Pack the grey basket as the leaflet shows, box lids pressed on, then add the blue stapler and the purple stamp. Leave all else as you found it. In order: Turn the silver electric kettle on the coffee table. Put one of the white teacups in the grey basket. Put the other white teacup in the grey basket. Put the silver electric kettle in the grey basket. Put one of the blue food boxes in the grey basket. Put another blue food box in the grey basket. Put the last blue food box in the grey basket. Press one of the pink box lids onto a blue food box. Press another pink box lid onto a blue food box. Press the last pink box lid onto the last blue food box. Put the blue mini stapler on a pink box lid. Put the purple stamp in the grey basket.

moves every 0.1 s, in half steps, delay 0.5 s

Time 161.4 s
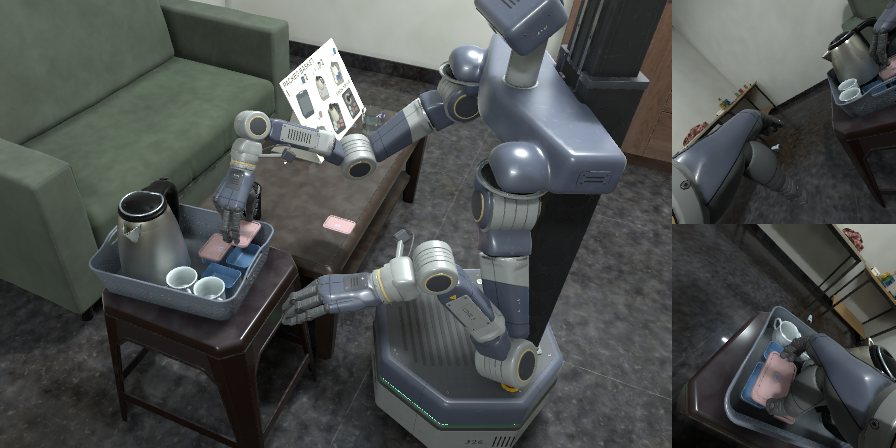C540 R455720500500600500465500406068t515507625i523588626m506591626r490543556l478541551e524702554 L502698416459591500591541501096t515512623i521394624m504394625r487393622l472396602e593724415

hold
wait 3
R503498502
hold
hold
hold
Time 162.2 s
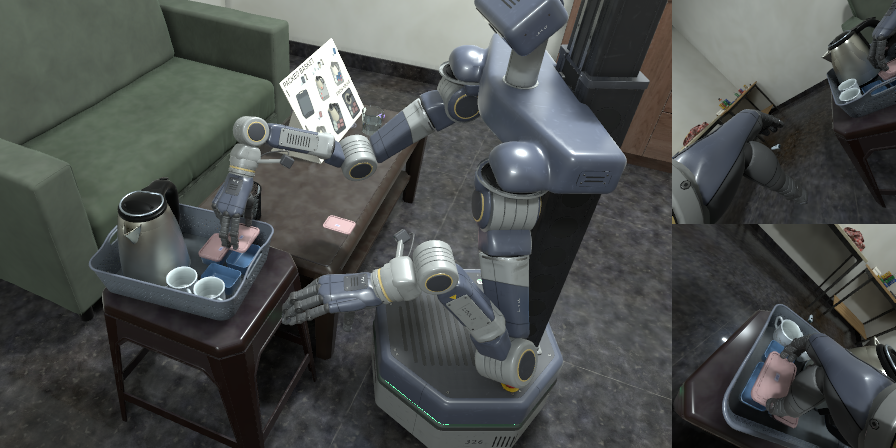C540 R455721500500600500465500406068t515507625i523588626m506591626r490543556l478541551e524703554 L502698416459591500591541501096t515512623i521394624m504394625r487393622l472396602e593724415

R501518503
R502538504500498500500
R502546504
R502542501
R502536501
R502526501
R502516501
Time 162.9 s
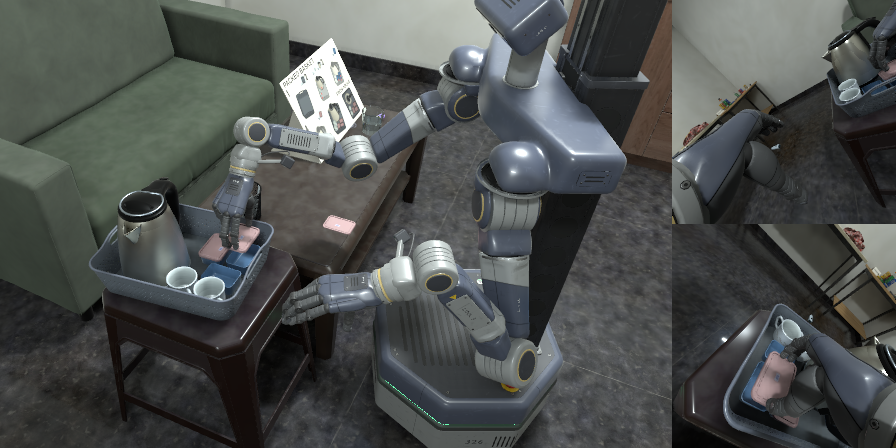C540 R455724500500600500465500406068t515507625i523588626m506591626r490543556l478541551e526704554 L502698416459591500591541501096t515512623i521394624m504394625r487393622l472396602e593724415

R502510501
R500510500
R502514501
R502520501500500500500
R501528503
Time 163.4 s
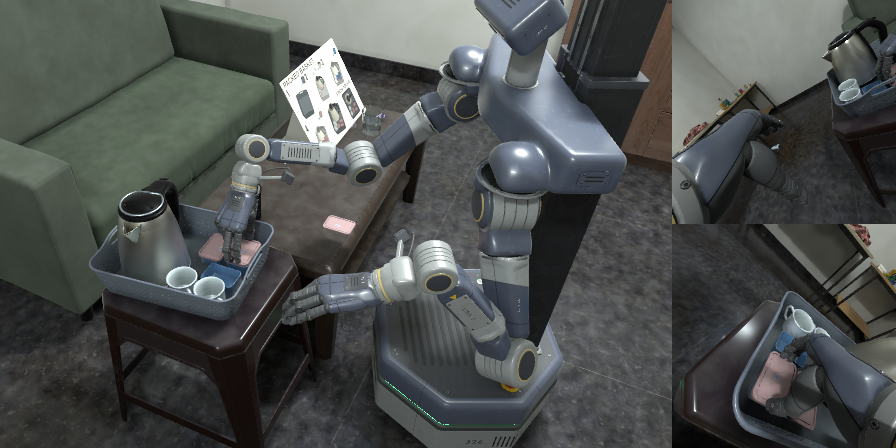C540 R455734501500600500466500406068t515507625i523588626m506591626r490543556l478541551e528708554 L502698416459591500591541501096t515512623i521394624m504394625r487393622l472396602e593724415

R502536504
R502544504
R502550504
R504556505
R504558505
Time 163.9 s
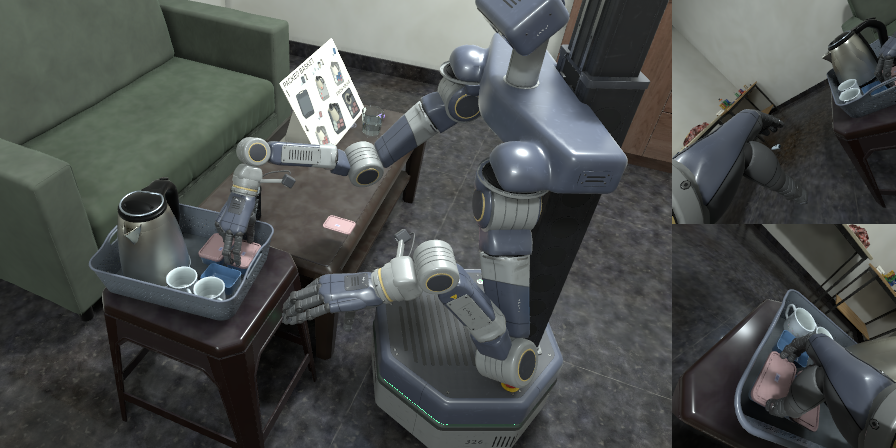C540 R455736500499600499466499406068t515506625i523587626m506590625r490543556l478541551e529708554 L502698416459591500591541501096t515512623i521394624m504394625r487393622l472396602e593724415

R503556506
R505542507
R505526507
R504508505
R504492505
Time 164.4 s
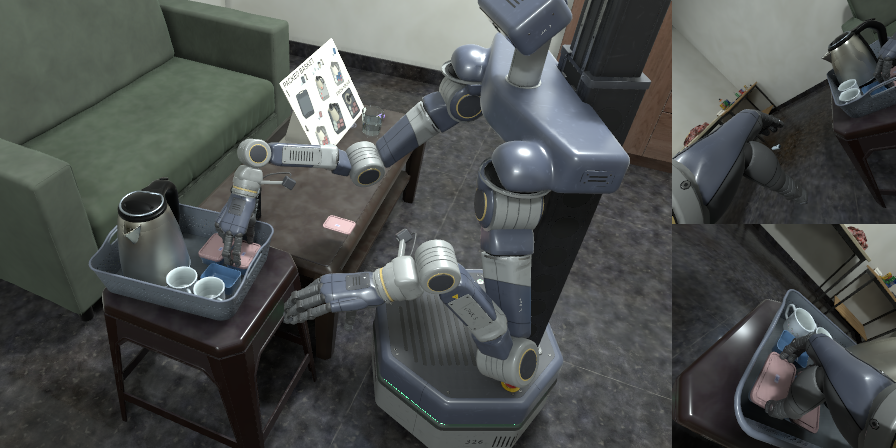C540 R455736500497600499466498406068t515504624i524585626m507588624r490543556l478541551e529708554 L503698416459591500591541501096t515512623i521394624m504394625r487393622l472396602e593724415

R502480504
R503472502
R502472501
R502476501
R502486501
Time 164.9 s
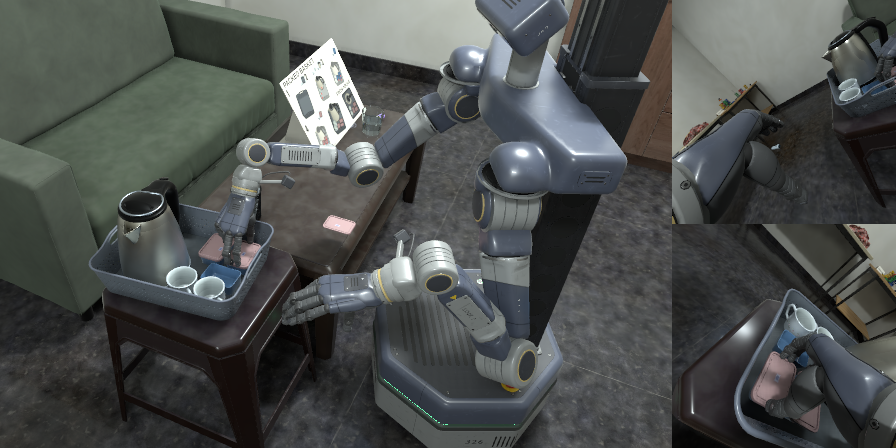C540 R455735500500600500466499406068t515506625i523587626m506590625r490543556l478541551e528708554 L502698416460591500591540501096t515512623i521394624m504394625r487393622l472396602e593724414

hold
hold
R502510501
R502522501
R502526501
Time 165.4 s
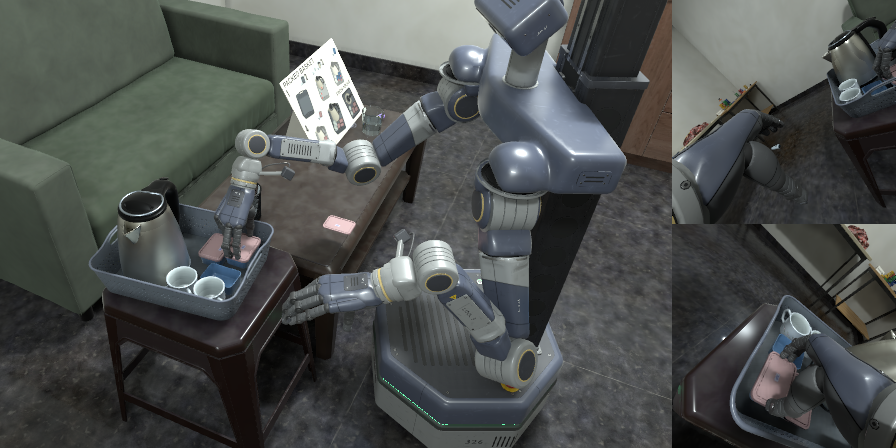C540 R455730501500600500466500406068t515506625i523588626m506590625r490543556l478541551e527706554 L502698416459591500591541501096t515512623i521394624m504394625r487393622l472396602e593724414

R502522501
R502514501
hold
hold
Rt501515500i500495500m500492499
Rt501506501i500500501m500497500r500499502l500500502
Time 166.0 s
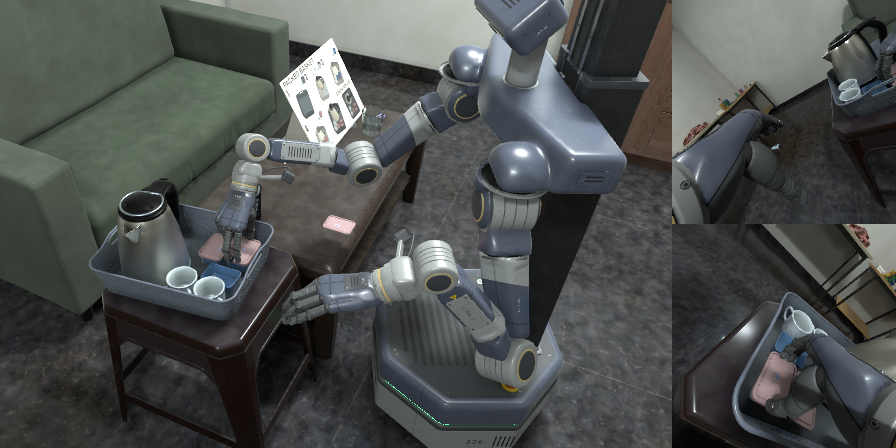C540 R455734501500600500466500406068t515506625i523588626m506590625r490543556l478541551e528708554 L502698416459591500591541501096t515512623i521394624m504394625r487393622l472396602e593724414

Rt500495500i500506500m500503500r500498507l501497505
Rt500491499i500508499m500505500r500498509l501498505
Rt500489499i500509499m500506500
Rt500490499m500504500r500500504l500500502
Rt500497500i500501500m500501500l500500502
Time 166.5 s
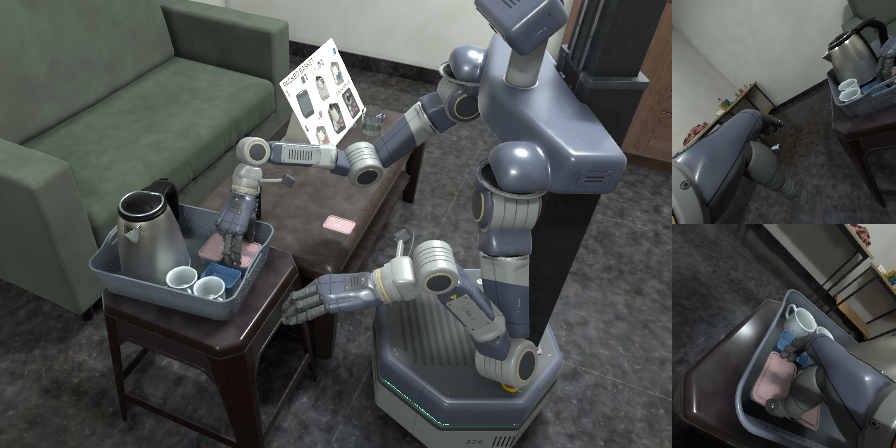C540 R455735501500600500466500406068t515507625i523588626m506591625r490542556l478541551e529708554 L502698416459591500591541501096t515512623i521394624m504394625r487393622l472396602e593724415

Rt500501500
Rl501500502
hold
hold
R499474497
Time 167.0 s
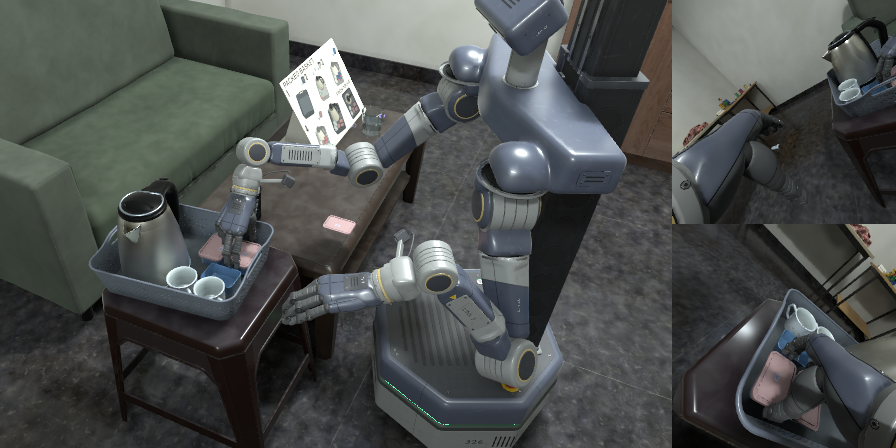C540 R455735501500600500466500406085t515497624i523596626m506596625r490540566l478539558e529708554 L502698416459591500591541501096t515512623i521394624m504394625r487393622l472396602e593724414

R499446497
R504424509497506505500
R511416529495514509500
R517434551493522512500
R522458566492528514500
R523478573491530516500
R521488576491530516500
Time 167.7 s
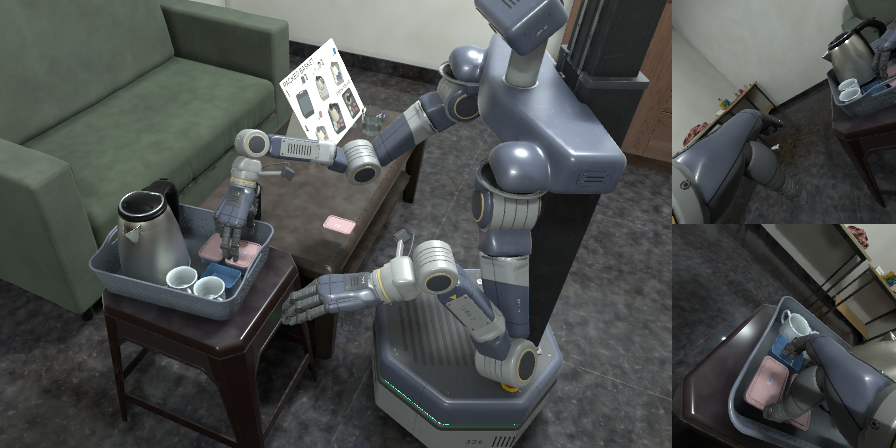C540 R455725501498600499464498407083t515498624i523596626m506596625r490540566l479539559e527706554 L502698416459591500591541501096t515512623i521394624m504394625r487393622l472396602e593724415

R519496580489530515500
R517502583489530515500
R518508584490532513500
R519510583491534508500
R524514583492534502500
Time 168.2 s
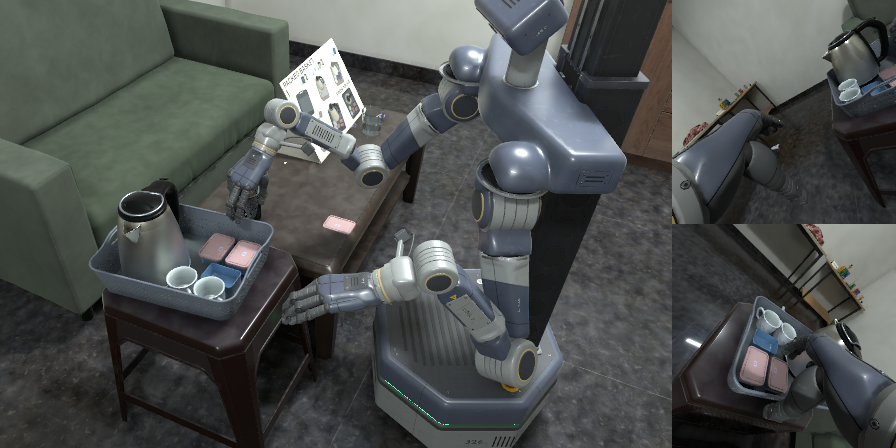C540 R460714518483598493443485419083t515498624i523596626m506596625r490540566l479539559e537716562 L502698416459591500591541501096t515512623i521394624m504394625r487393622l472396602e593724415

R529518579494534499500
R535522571495534497500
R543524566495536497500
R550528557496536495500
R558530547494536494500
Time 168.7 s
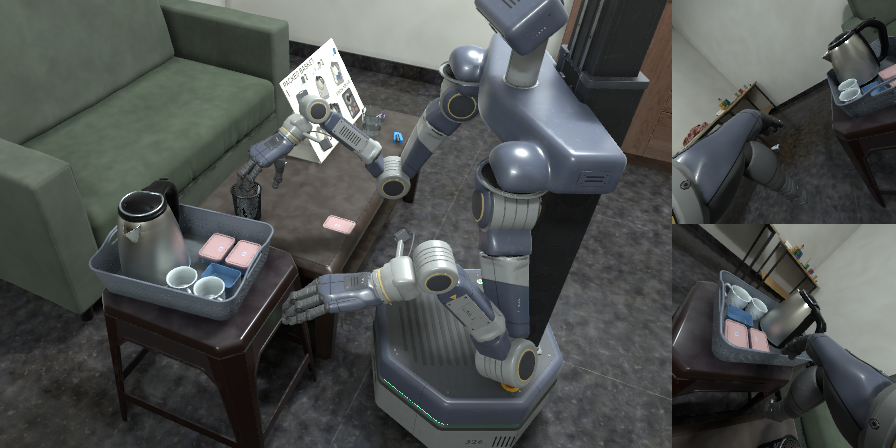C540 R465716542471595491423471443083t515498624i523596626m506596625r490540566l479539559e554727565 L502698416459591500591541501096t515512623i521394624m504394625r487393622l472396602e593724414

R565532540494534494500
R571534534495534493500
R573536526497534489500
R571538520497532485500
R569542517498532483500
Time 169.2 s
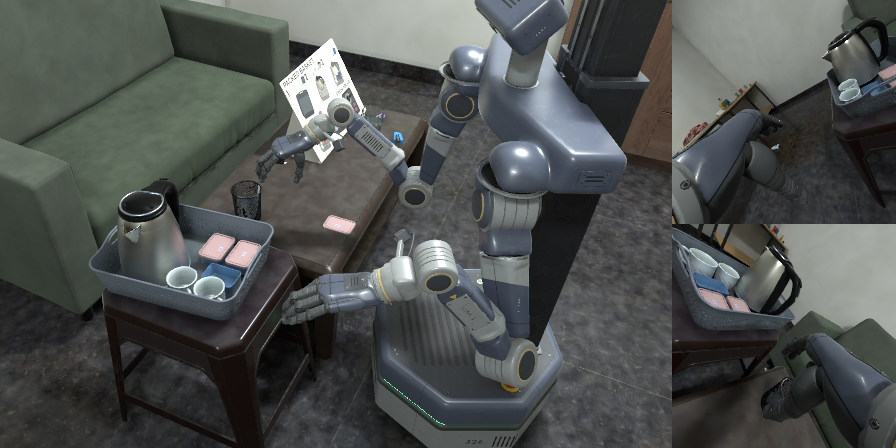C540 R477723559472596496407472475083t515498624i523596626m506596625r490540566l479539559e572733562 L502698416459591500591541501096t515512623i521394624m504394625r487393622l472396602e593724414

R565544515498532483500
R562546513497532482500
R559550513496532484500
R555560513497530485500
R548568514499526486500
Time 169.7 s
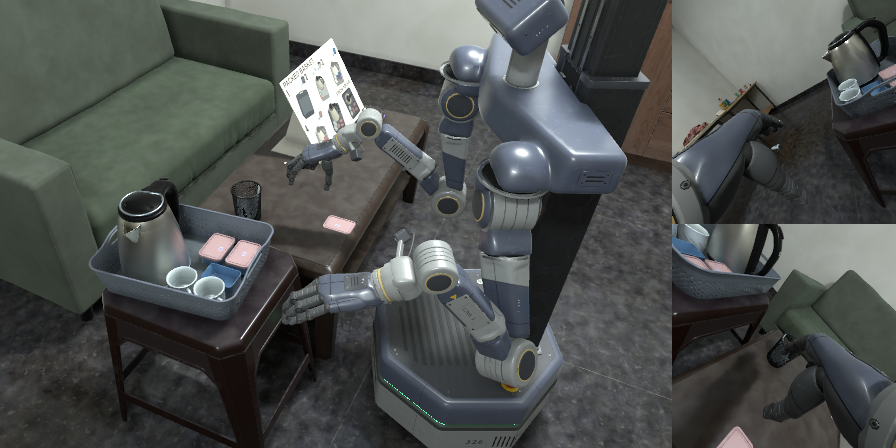C540 R497734566482598500402482507083t515498624i523596626m506596625r490540566l479539559e593734555 L502698416459591500591541501096t515512623i521394624m504394625r487393622l472396602e593724414

R532566509499518490500
R517554507499510495500
R507530504
hold
hold
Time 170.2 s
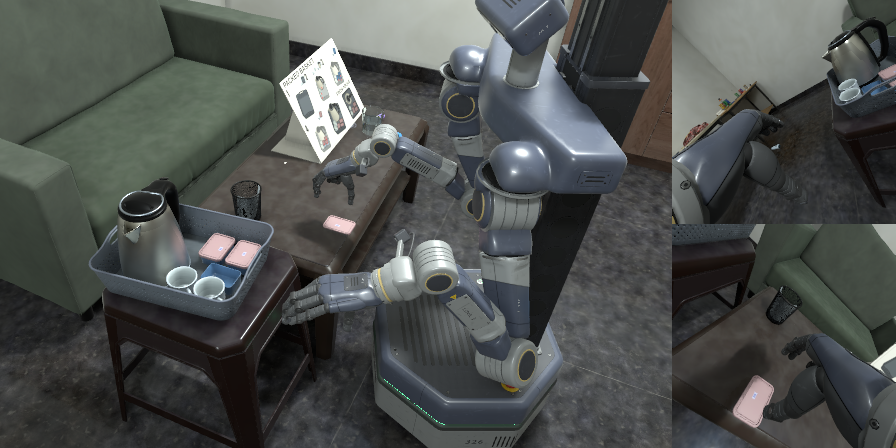C540 R513750570497600500407497536083t515498624i523596626m506596625r490540566l479539559e610730551 L502698416459591500591541501096t515512623i521394624m504394625r487393622l472396602e593724414

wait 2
R500516500t500497500i500503500m500503500
R500534500
R500544500
R502544501e509496489
R502536501
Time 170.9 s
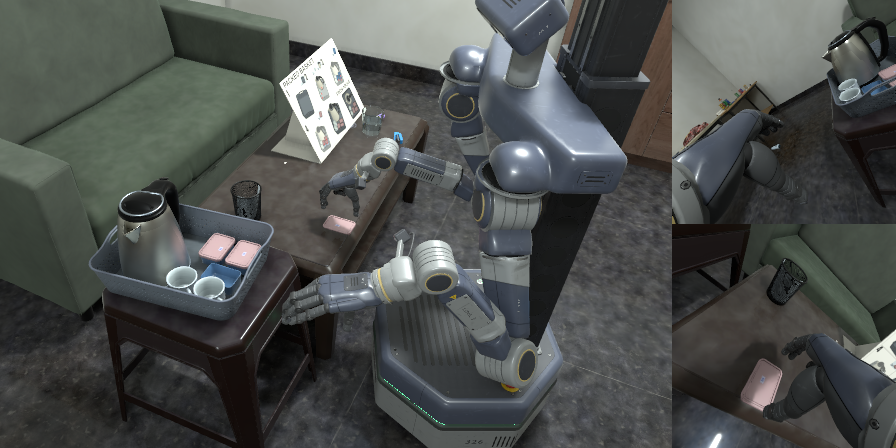C540 R516757571500600500408500540083t515498624i523596626m506596625r490540566l479539559e614728550 L502698416459591500591541501096t515512623i521394624m504394625r487393622l472396602e593724414

R500526500
R500514500
R502504501
hold
hold
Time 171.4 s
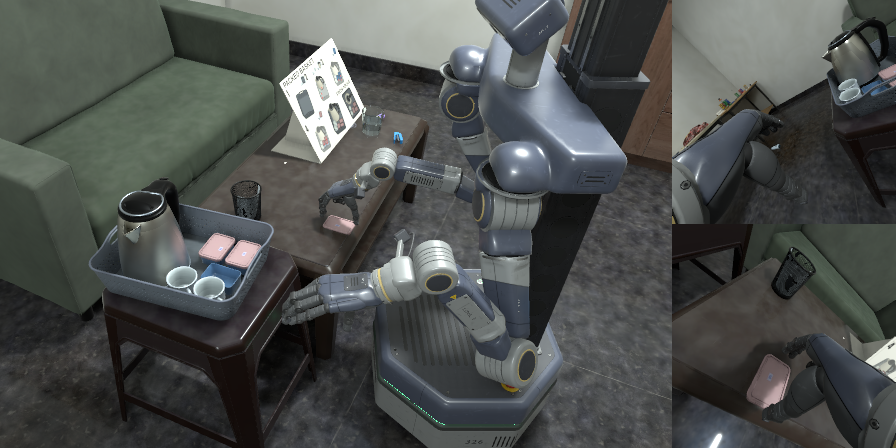C540 R516767571500600500408500540089t515495624i523599625m506599625r490540566l479539559e616727548 L502698416459591500591541501096t515512623i521394624m504394625r487393622l472396602e593724414

Rt500505500i500496500m500495500
Rt500513500i500488500m500488500
Rm500488500
Rt500504500i500498500m500488500
Rt500506500i500498500m500497500
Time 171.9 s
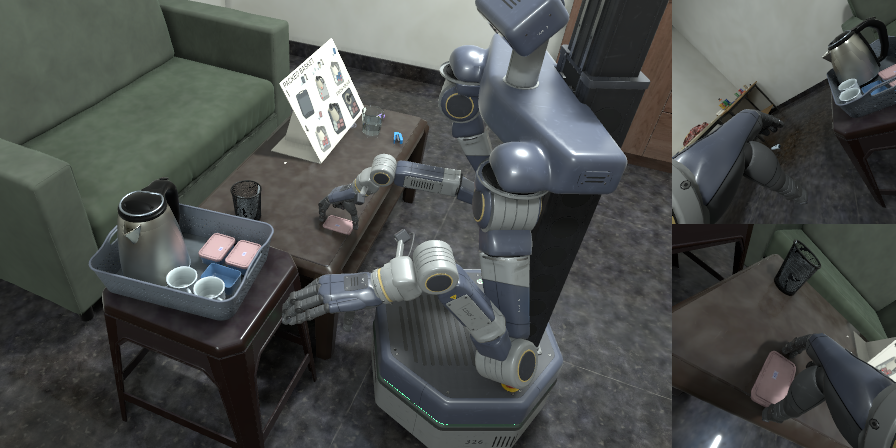C540 R515770571499600500408499540089t515495624i523599626m507599625r490540566l479539559e617727548 L502698416459591500591541501096t515512623i521394624m504394625r487393622l472396602e593724414

Rt500513500i500495500m500494500r500500497l500500498
Rt501522499i500489500m500491499
Rt501523499m500490499l501500497
Rr500500497l501501497
hold
Rr500500497l500501498
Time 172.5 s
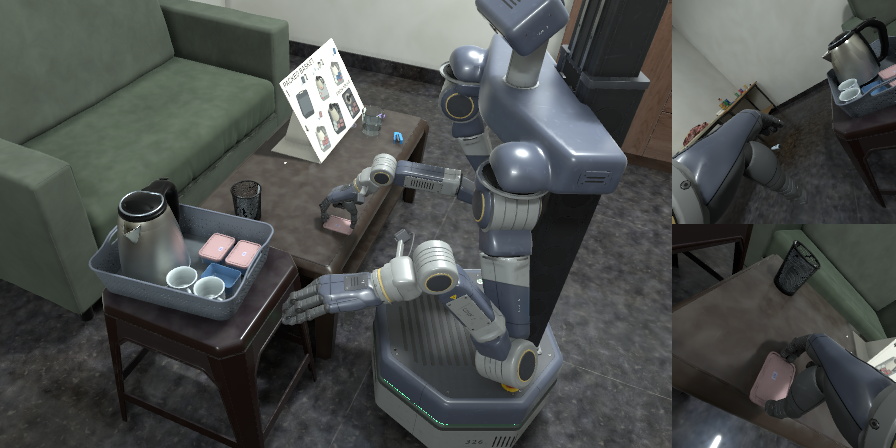C540 R515769571499600500408499540070t515504624i523590626m507589625r490540566l479539559e616727548 L502698416459591500591541501096t515512623i521394624m504394625r487393622l472396602e592724414

Rr500500497l500500498
hold
R500500500m499489499r500501497l500501498
R500484500
R500464500
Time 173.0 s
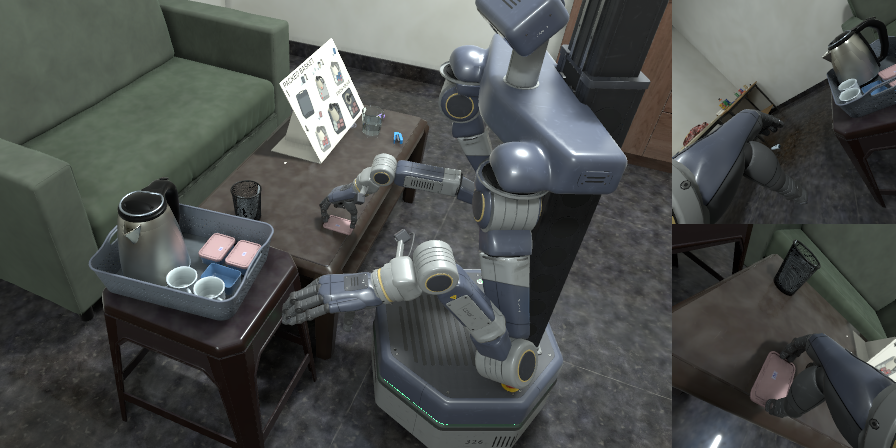C540 R516769571500600500408500540068t515506625i524587626m507590625r490540561l479540555e616727548 L502698416459591500591541501096t515512623i521394624m504394625r487393622l472396602e593724414

R492436498501500503500r500501498l500501499
R483418497501500505500
R468412495499500509500
R451414493499500513500
R437420489500498516500
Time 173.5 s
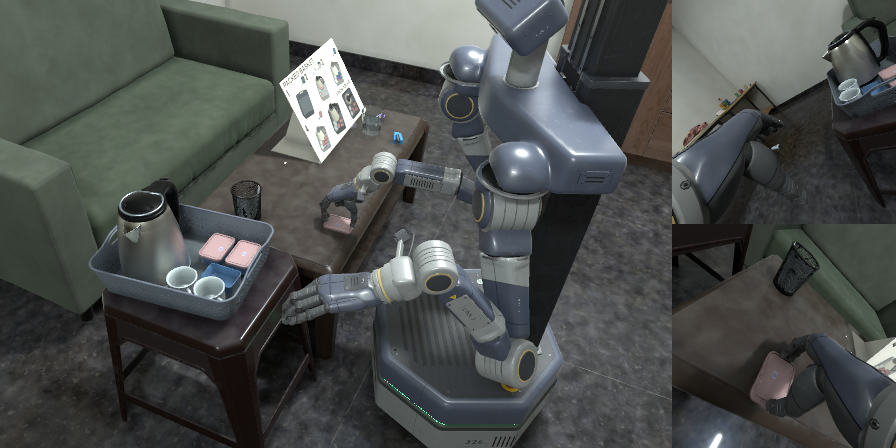C540 R516766571500600500408500540068t514506625i524587626m507590625r490541558l478541552e616727548 L502698416459591500591541501096t515512623i521394624m504394625r487393622l472396602e592724414

R429428487500498516500
R423438486499500518500
R418444483497500517500
R416448477495498516500
R416452473494498515500
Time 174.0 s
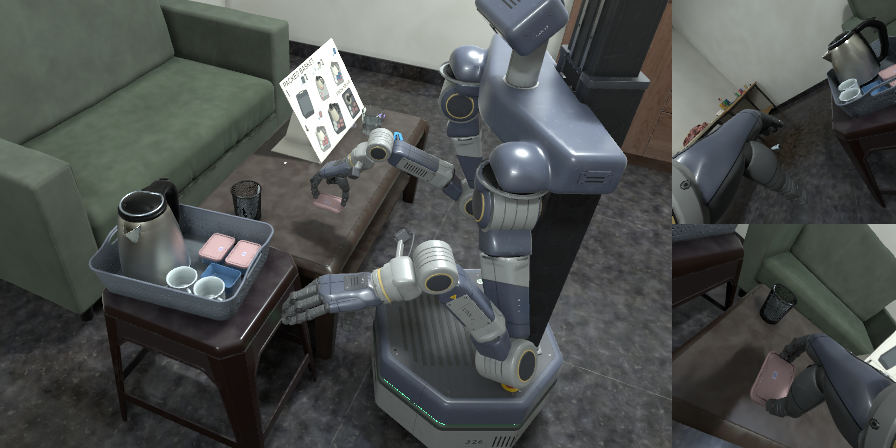C540 R504743569489599500409490539068t514506625i524587626m507590625r490542556l478542551e601733554 L502698416459591500591541501096t515512623i521394624m504394625r487393622l472396602e592724414

R418454466494500510500
R418456458494500506500
R425460445495498504500
R434464434495498504500
R444466424494498503500
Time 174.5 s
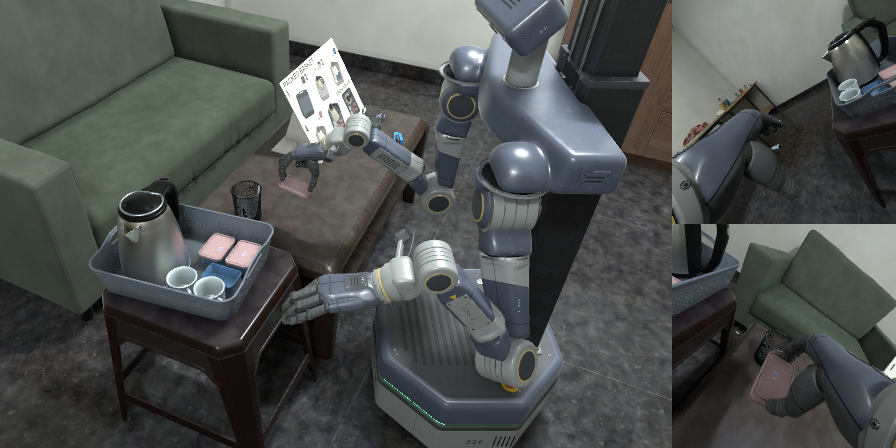C540 R480727563475597497411478539068t514506625i524587626m507590625r490542556l478542551e576734560 L502698416459591500591541501096t515512623i521394624m504394625r487393622l472396602e593724414

R455470414
R466476407497500501500
R475480403497500498500
R482484399499498490500
R483486398503498488500
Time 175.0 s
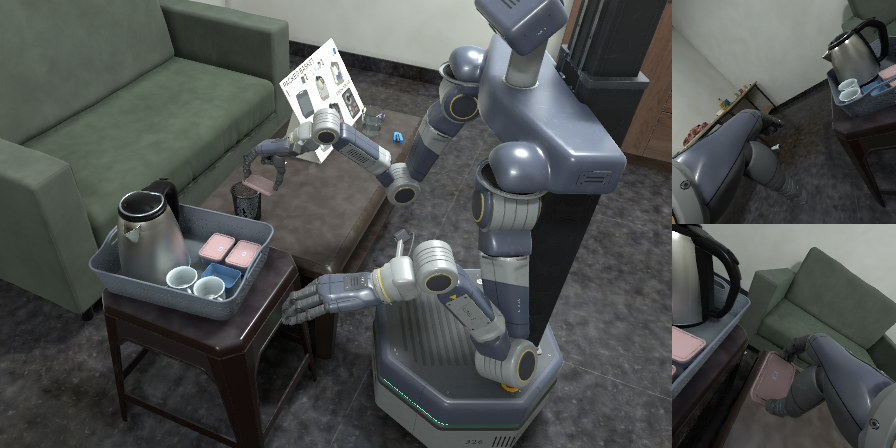C540 R460717546472596492411477539068t514506625i524587626m507590625r490542556l478542551e552727560 L502698416459591499591541501096t515512623i521394624m504394625r487393622l472396602e593724414

R484490399505498484500e446444450
R484496399506500482500
R481500397507500481500
R477508399507498481500
R473520411507498483500
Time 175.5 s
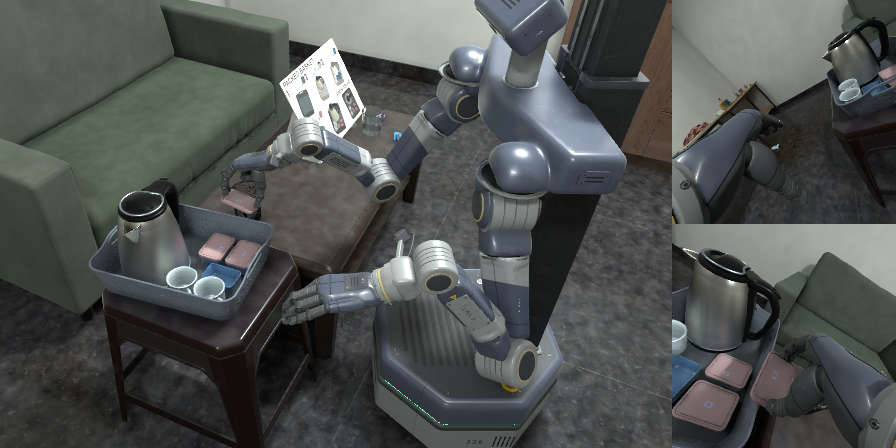C540 R453712518478597491409483539068t514506625i524587626m507590625r490542556l478542551e537716549 L502698416459591499591541501096t515512623i521394624m504394625r487393622l472396602e593724414

R469532425505500487500
R478538450
R488538477501500498500
R496524495
R499506502
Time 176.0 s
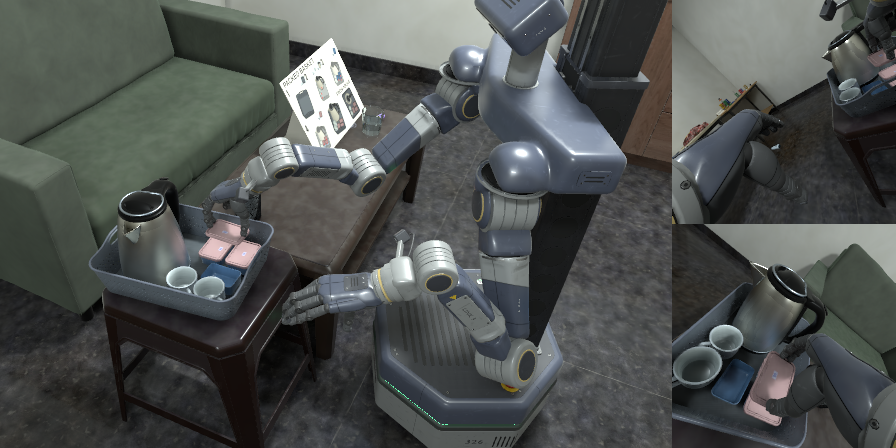C540 R447714490496600498407497537068t514506625i524587626m507590625r490542556l478542551e526696531 L502698416459591500591541501096t515512623i521394624m504394625r487393622l472396602e593724415

R501500503
hold
R501502503
R501518503
R502536504
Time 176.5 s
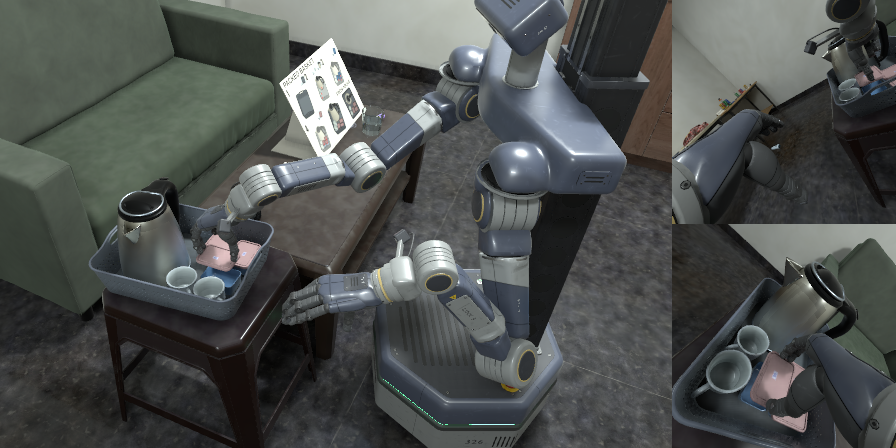C540 R444721483500600500407500538068t514506625i524587626m507590625r490542556l478542551e525690525 L502698416459591500591541501096t515512623i521394624m504394625r487393622l472396602e593724414

R503546502
R502544501
R503534499
R500524500
R500516500
R502510501
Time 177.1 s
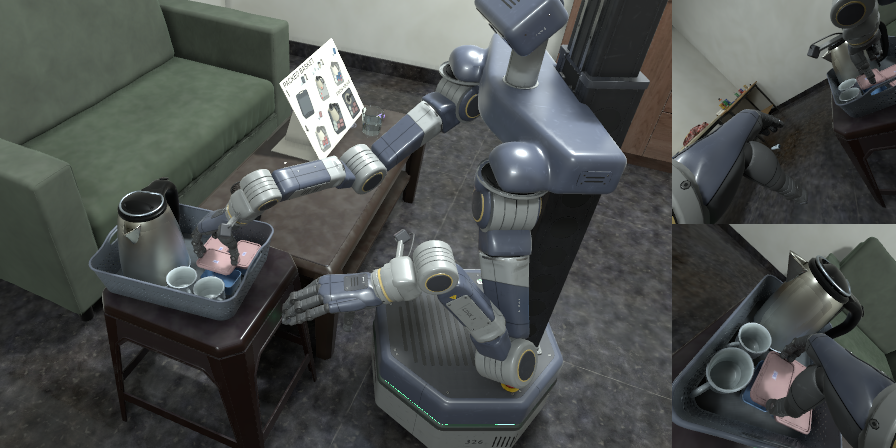C540 R444727483500600500407500538068t514506625i524587626m507590625r490542556l478542551e527693525 L502698416459591500591541501096t515512623i521394624m504394625r487393622l472396602e593724414

R502510501
R501512503
R502520504
R502528504
R502538504
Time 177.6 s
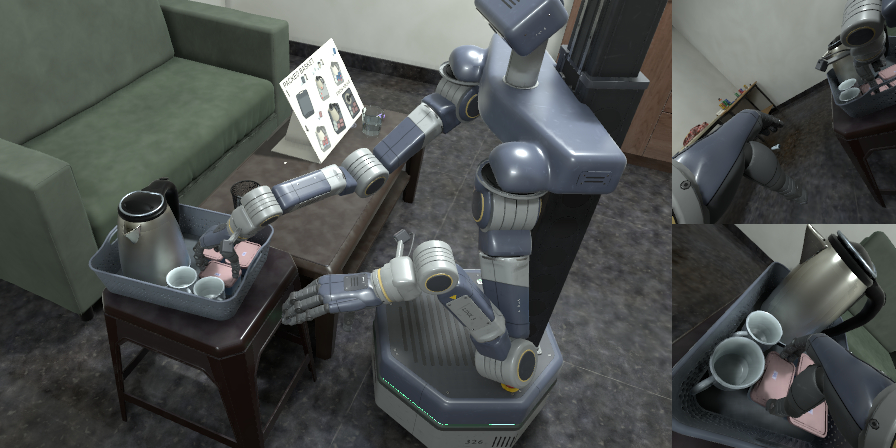C540 R444735483500600500407500538068t514506625i524587626m507590625r490542556l478542551e528695525 L502698416459591500591541501096t515512623i521394624m504394625r487393622l472396602e593724414

R502544504
R507550504
R508556507
R509558508501502494500
R510556510
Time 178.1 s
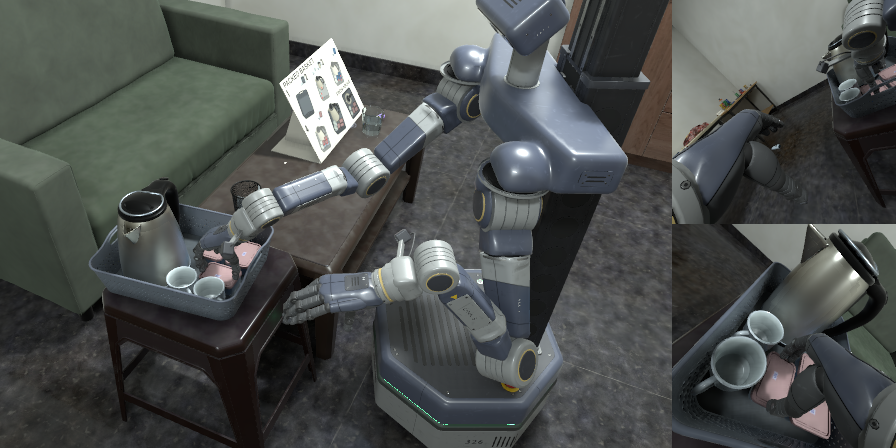C540 R444736482498600500407498538068t513505625i523586626m506589625r490542556l478542551e528695525 L503698416459591500591541501096t515512623i521394624m504394625r487393622l472396602e593724415

R511542509
R511526509
R509508508
R508492507
R506480506
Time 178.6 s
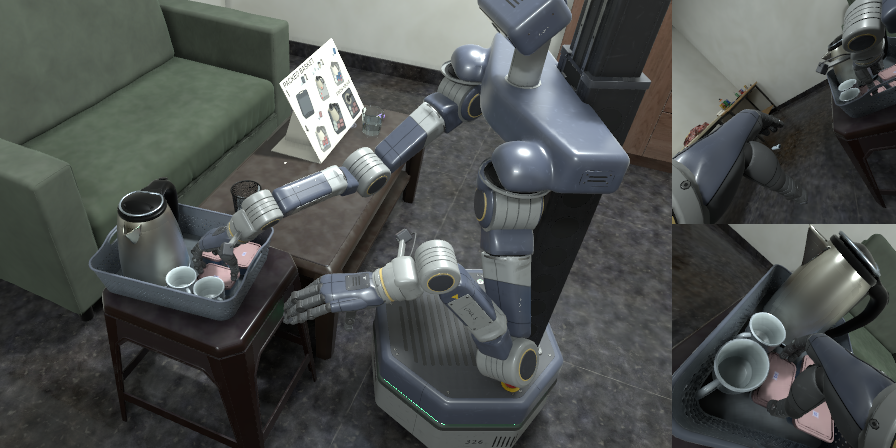C540 R443736482497600499407498538068t512506624i524586626m506590624r490542556l478542551e528694525 L503698416459591500591541501096t515512623i521394624m504394625r487393622l472396602e593724415

R504472505
R502472504
R501476503
R501486503
R502494501
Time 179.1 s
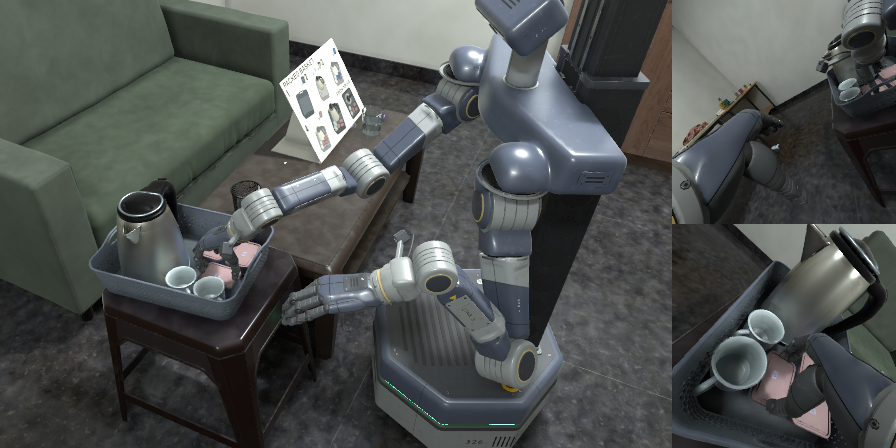C540 R444735483500600500408500538068t514506625i524587626m506591625r490542556l478542551e528695525 L502698416460591500591540501096t515512623i521394624m504394625r487393622l472396602e592724414

hold
hold
R502510501
R502522501
R500526500
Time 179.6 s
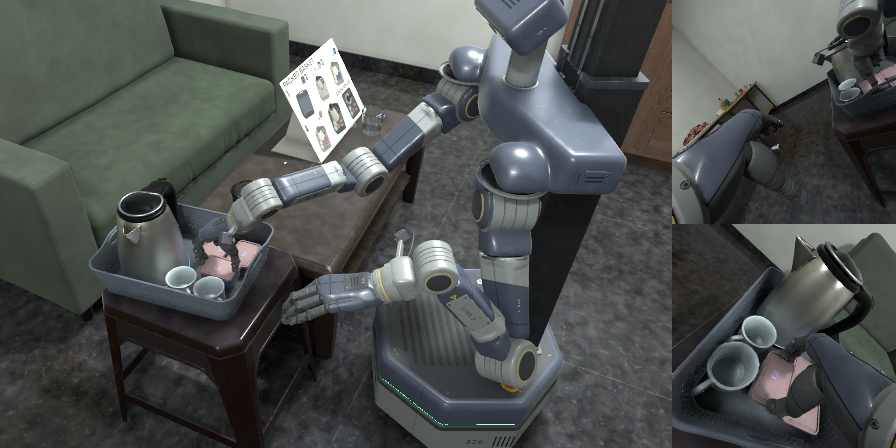C540 R444730483500600500408500538068t514506625i524587626m506591625r490542556l478542551e527694525 L502698416459591500591541501096t515512623i521394624m504394625r487393622l472396602e593724414

R500522500
R502512501
hold
hold
Rt502521498i499492500r500501500
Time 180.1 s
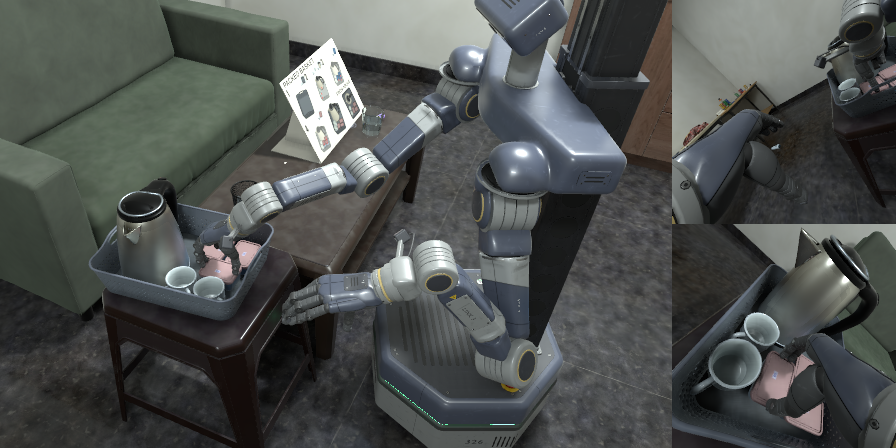C540 R444733483500600500408500538068t514506625i524587626m506591625r490542556l478542551e527694525 L502698416459591500591541501096t515512623i521394624m504394625r487393622l472396602e593724414

Rt501514499i499496500m500492499r500500501l501499501
Rt501501500i500503500m500499500r500499506l501498505
Rt501492500i500508500m500505500
Rt501491500i500509500m500505500r500499504
Rt500491499m500506500r500500502
Rt500496500i500502500m500502500r500500502l500500502
Rt500499500
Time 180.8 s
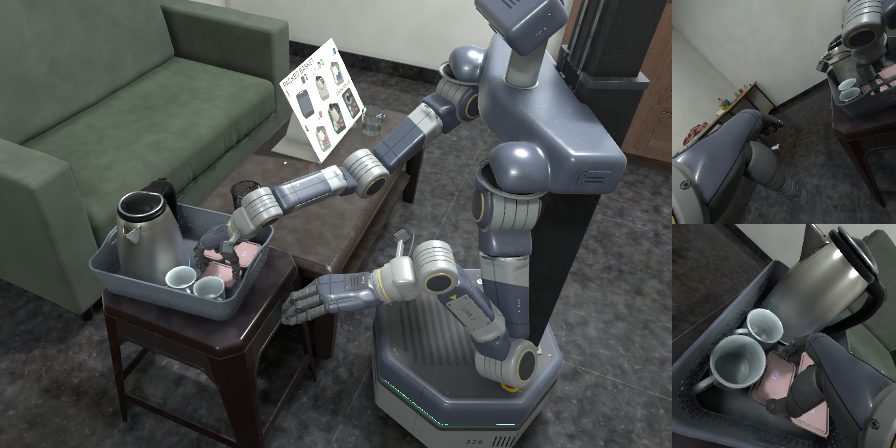C540 R444735483500600500408500538068t514506625i524588626m506591625r490542557l478541552e528695525 L502698416459591500591541501096t515512623i521394624m504394625r487393622l472396602e593724414

Rr500500502
Rr500500502l500500502
hold
hold
R496474502r500499501l501499501
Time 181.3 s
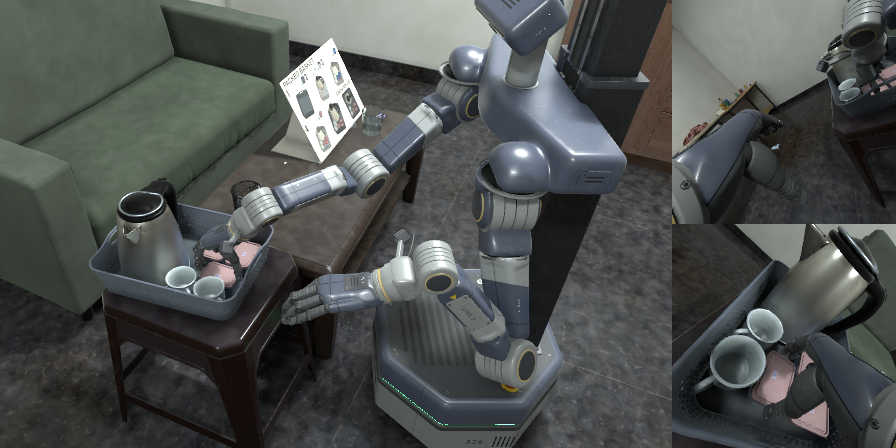C540 R444735483500600500408500538084t515497625i524596626m506596625r490541564l478540558e528695525 L502698416459591500591541501096t515512623i521394624m504394625r487393622l472396602e593724414

R496446507
R505430528499502502500
R518428552498502503500
R529444574496504507500
R538462591497508510500e514558564
R539476601496512511500
R536482602495514513500
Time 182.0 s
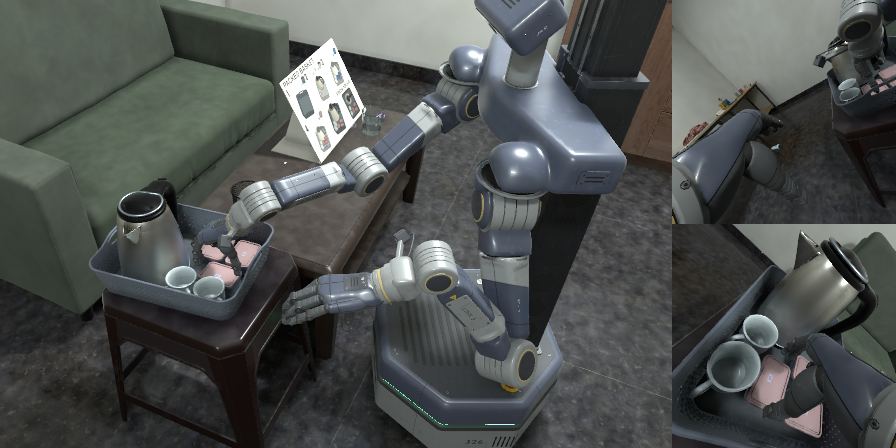C540 R444727484499600500408500538084t515498625i524596626m506596625r490540566l479539560e526694527 L502698416459591500591541501096t515512623i521394624m504394625r487393622l472396602e593724414

R535488603494516515500
R531492606494518515500
R529496607495518516500
R527498606495516516500
R527498606496516514500
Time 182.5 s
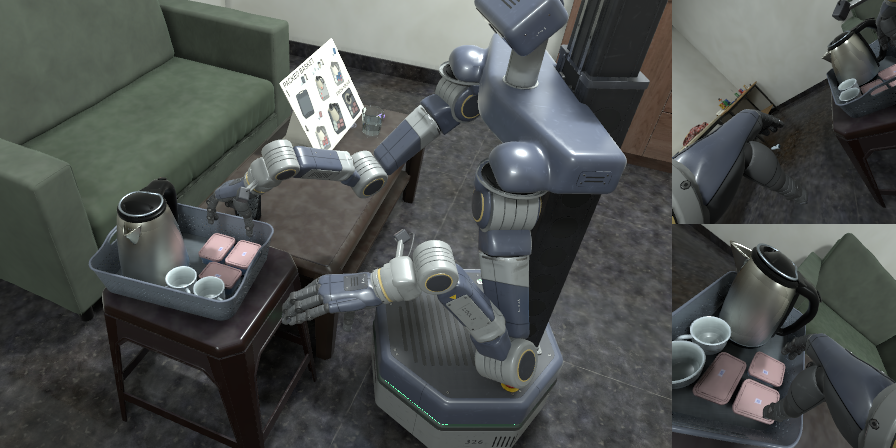C540 R452715507490599496411493545084t515498625i524596626m506596625r490540566l479539560e532709543 L502698416459591500591541501096t515512623i521394624m504394625r487393622l472396602e593724414

R525500605498518515500
R525502605499518513500
R525502605500516512500
R526504603501516510500
R527506601503518506500
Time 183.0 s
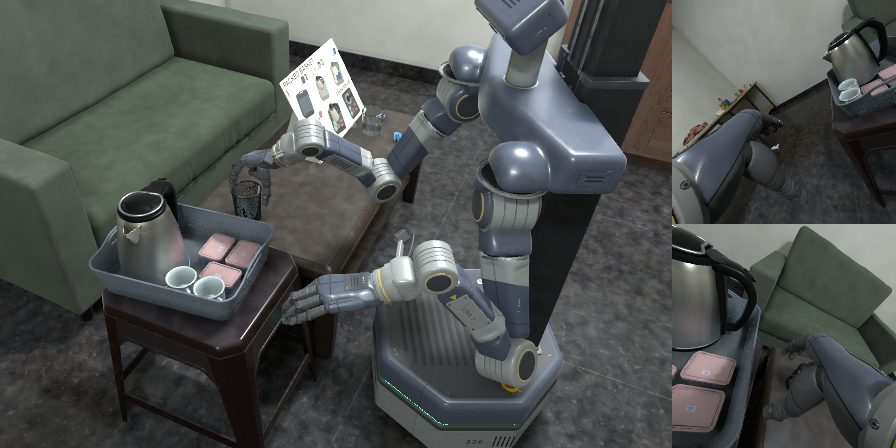C540 R459714536474596493421483559084t515498625i524596626m506596625r490540566l479539560e545722555 L502698416459591500591541501096t515512623i521394624m504394625r487393622l472396602e593724415

R530506600504518505500
R532506601503518502500
R535506599504518500500
R541508597505518499500
R545508595505520496500
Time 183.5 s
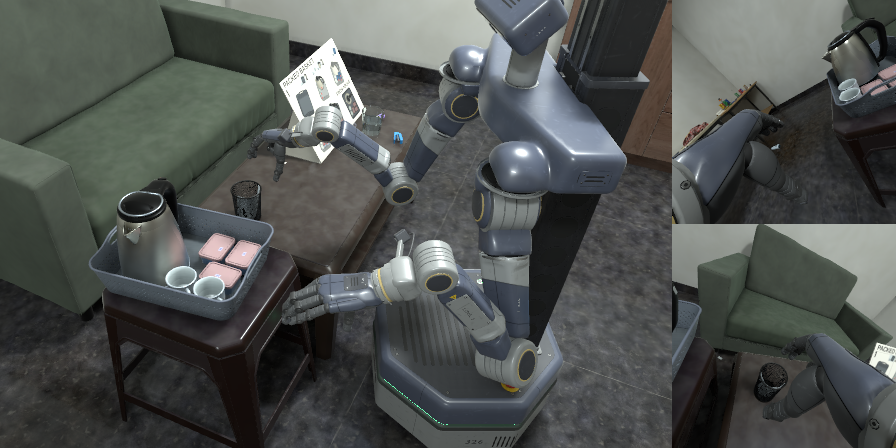C540 R466714565463593498434475571084t515498625i524596626m506596625r490540566l479539560e558729562 L502698416459591500591541501096t515512623i521394624m504394625r487393622l472396602e593724415

R547510591505520496500
R552512590506518497500
R558512589506518497500
R561512583506520497500
R565514579506520497500
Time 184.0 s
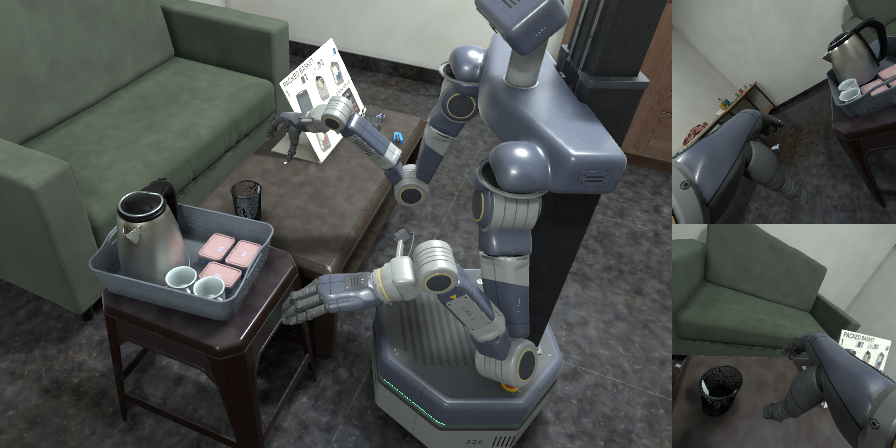C540 R475716593463592508448472580084t515498625i524596626m506596625r490540566l479539560e565731564 L502698416459591500591541501096t515512623i521394624m504394625r487393622l472396602e593724414

R569514577506518497500
R572514576505518496500
R574516572501518494500
R576516569501518491500
R579518566499518490500
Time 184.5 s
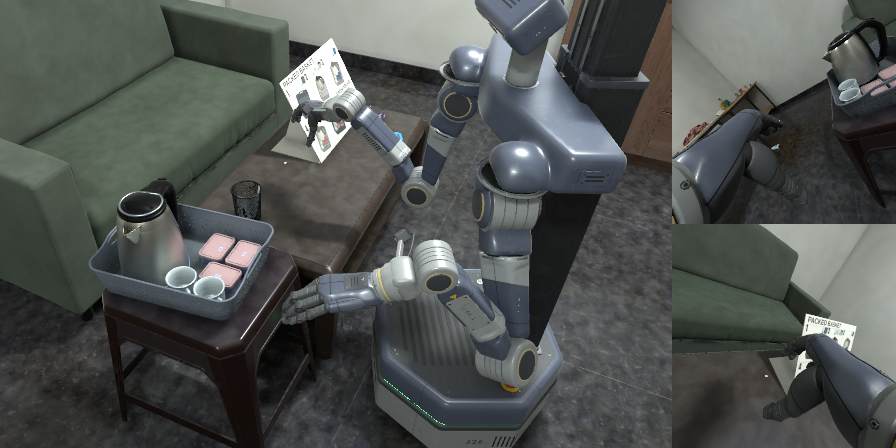C540 R491720618469593520462469587084t515498625i524596626m506596625r490540566l479539560e573733563 L502698416459591500591541501096t515512623i521394624m504394625r487393622l472396602e593724414

R579518566496518491500
R579518566493518492500
R580520565491518492500e495498520
R580522565491516492500
R582522566488516493500
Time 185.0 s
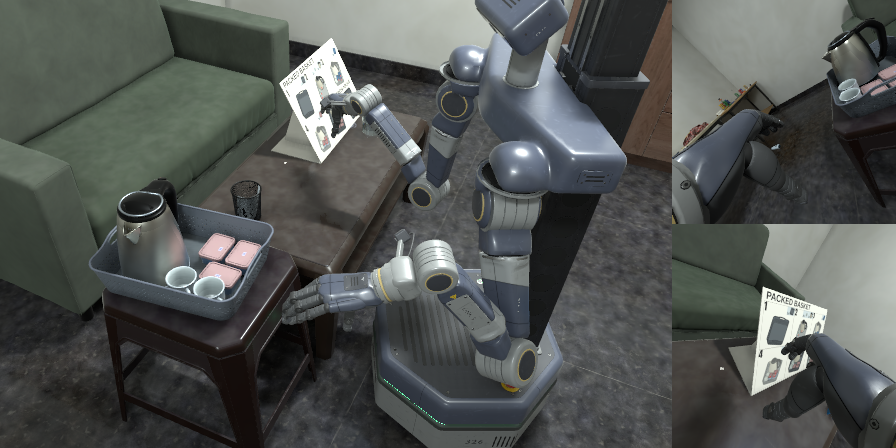C540 R512724639479594527476468592084t515498625i524596626m506596625r490540566l479539560e577734562 L502698416459591500591541501096t515512623i521394624m504394625r487393622l472396602e593724414

R580522565485516494500
R579526566485516494500
R577528567487518495500
R576530569487518495500
R572534571487516495500
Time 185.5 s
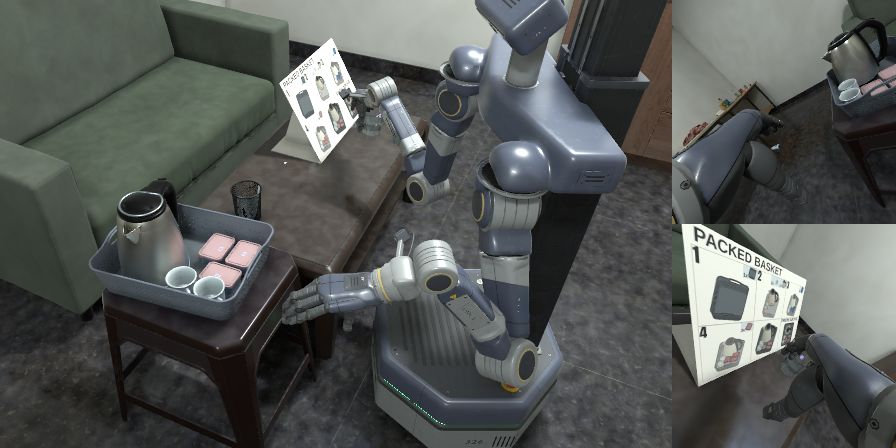C540 R534730657490597521489478597084t515498625i524596626m506596625r490540566l479539560e574733568 L502698416459591500591541501096t515512623i521394624m504394625r487393622l472396602e593724414

R569540572488514497500
R562548568489510498500
R554554563494506499500
R536554546498504499500
R518548524
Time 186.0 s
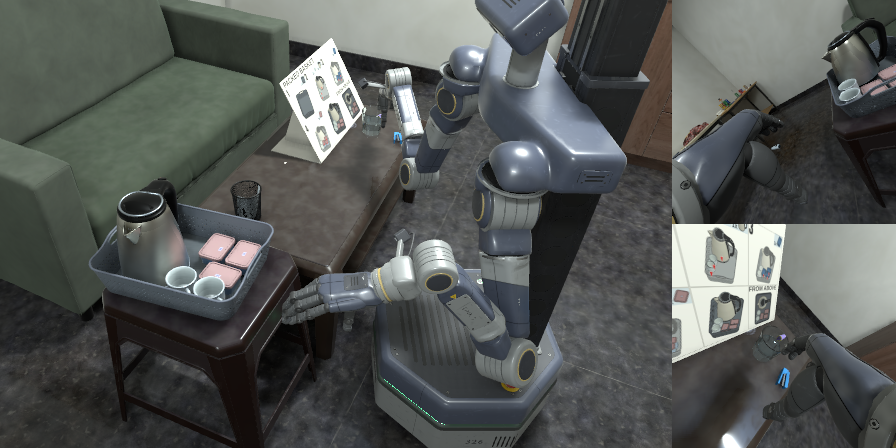C540 R556739676498600508504493600084t515498625i524596626m506596625r490540566l479539560e569728582 L502698416459591500591541501096t515512623i521394624m504394625r487393622l472396602e593724414

R507528508501502498500
hold
R500498500
hold
R500502500t500504500i500497500m500496500
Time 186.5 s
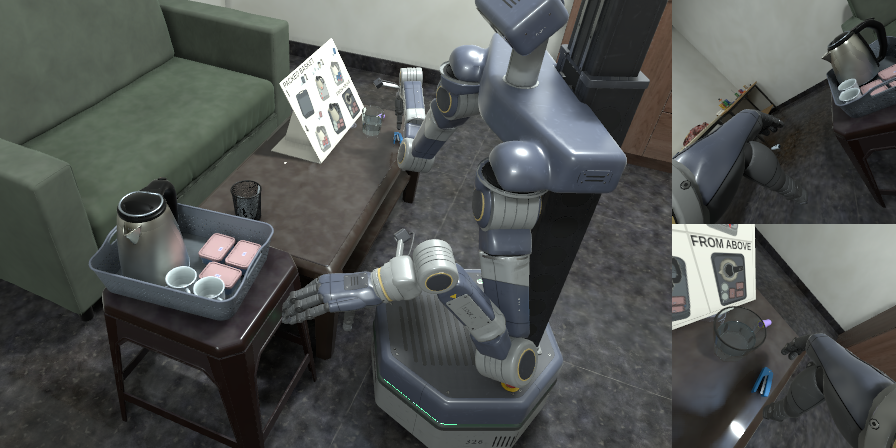C540 R570753692499600500511501599084t515498625i524596626m506596625r490540566l479539560e570724592 L502698417459591499591541501096t515512623i521394624m504394625r487393622l472396602e593724414

R500516500m500495500
R500534500t500504500i500497500m500495500
R503542499t500503500i500497500
R503544499i500501500
R501540498t500508500i500497500m500496500r500500498l500501498
